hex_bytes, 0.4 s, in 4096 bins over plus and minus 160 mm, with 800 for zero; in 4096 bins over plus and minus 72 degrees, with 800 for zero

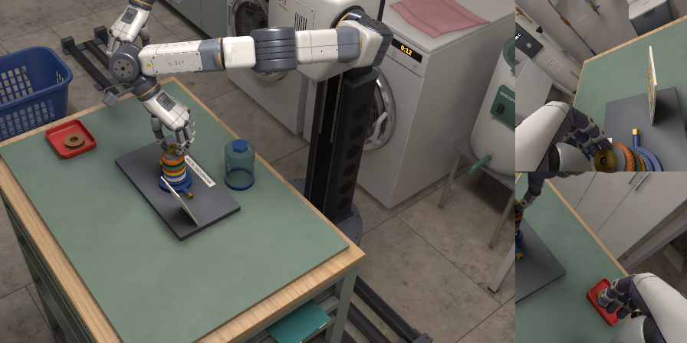R -288 910 1332, 0 100 0, -56 0 -83, 66, tips 15 6 124, 21 87 125, 4 88 126, -12 88 122, -28 90 109. L -172 968 1070, 0 100 0, -91 0 42, 22, tips 15 -28 125, 21 -66 126, 4 -65 126, -13 -62 122, -27 -64 109. Base. Camera 2024, 2 70 72, 100 -3 0

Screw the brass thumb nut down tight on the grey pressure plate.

8008008008008008005018008008008008008008008008008008008008008008007F780A8058037FDB9BF108097937C78028167EC7FE7D87ED7FF7DA7F67FD7E0802800800800
